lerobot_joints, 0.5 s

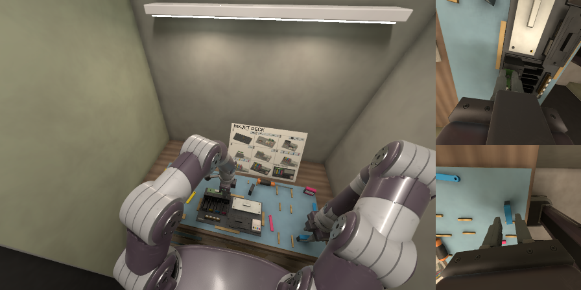R joints 29 40 5 134 0 1 -129, 305 -325 98, 0 0 -100, -99 -16 0, 30. L joints -20 28 47 76 -1 29 -71, 438 51 88, 0 1 -100, -100 3 0, 13. Torso joints 819. Base. Camera 23 13 838, 70 13 -70, 18 -98 0
{"right_j1.pos": 29.1, "right_j2.pos": 40.0, "right_j3.pos": 4.7, "right_j4.pos": 134.1, "right_j5.pos": 0.3, "right_j6.pos": 1.1, "right_j7.pos": -128.6, "right_grip.pos": 32, "left_j1.pos": -20.2, "left_j2.pos": 28.0, "left_j3.pos": 46.7, "left_j4.pos": 75.9, "left_j5.pos": -0.7, "left_j6.pos": 29.3, "left_j7.pos": -71.1, "left_grip.pos": 14, "t1.pos": 819.2, "forward.pos": 0.0, "left.pos": 0.0, "turn_left.pos": 0.0}

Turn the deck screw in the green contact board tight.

{"right_j1.pos": 29.0, "right_j2.pos": 40.0, "right_j3.pos": 4.7, "right_j4.pos": 134.1, "right_j5.pos": 0.3, "right_j6.pos": 1.2, "right_j7.pos": -128.6, "right_grip.pos": 32, "left_j1.pos": -20.2, "left_j2.pos": 28.5, "left_j3.pos": 46.4, "left_j4.pos": 75.7, "left_j5.pos": -0.8, "left_j6.pos": 29.6, "left_j7.pos": -79.2, "left_grip.pos": 0, "t1.pos": 819.1, "forward.pos": 0.1, "left.pos": 0.0, "turn_left.pos": 0.0}
